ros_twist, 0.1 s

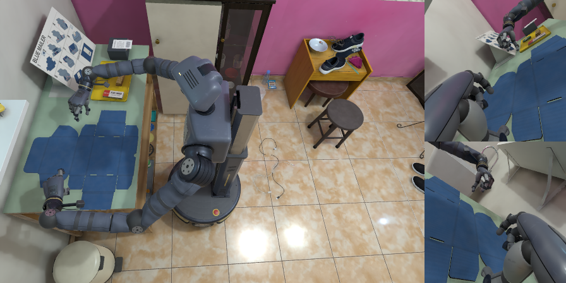R 652 -142 87, 13 48 -87, 22 84 50, 41, tips 15 9 117, 15 86 118, 6 44 74, -10 40 66, -22 39 59. L 645 196 88, 16 -48 -87, -26 83 -50, 41, tips 15 -8 118, 15 -85 118, 6 -44 74, -10 -40 66, -21 -39 59. Base. Camera 88 562 1184, -8 -47 -88, -100 1 8

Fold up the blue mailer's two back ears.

right_twist: {linear: {x: -0.005, y: 0.028, z: -0.118}, angular: {x: 0.00, y: 0.00, z: 0.00}}
right_gripper: {position: 0.042}
right_thumb: {thumb_x: 0.000, thumb_y: 0.000, thumb_z: 0.000}
right_index: {index_x: 0.000, index_y: 0.000, index_z: 0.000}
right_middle: {middle_x: 0.000, middle_y: 0.000, middle_z: 0.000}
right_ring: {ring_x: 0.000, ring_y: 0.000, ring_z: 0.000}
right_little: {little_x: 0.000, little_y: 0.000, little_z: 0.000}
left_twist: {linear: {x: 0.001, y: -0.028, z: -0.128}, angular: {x: 0.00, y: 0.00, z: 0.00}}
left_gripper: {position: 0.041}
left_thumb: {thumb_x: 0.000, thumb_y: 0.000, thumb_z: 0.000}
left_index: {index_x: 0.000, index_y: 0.000, index_z: 0.000}
left_middle: {middle_x: 0.000, middle_y: 0.000, middle_z: 0.000}
left_ring: {ring_x: 0.000, ring_y: 0.000, ring_z: 0.000}
left_little: {little_x: 0.000, little_y: 0.000, little_z: 0.000}
cmd_vel: {linear: {x: 0.000, y: 0.000}, angular: {z: 0.00}}
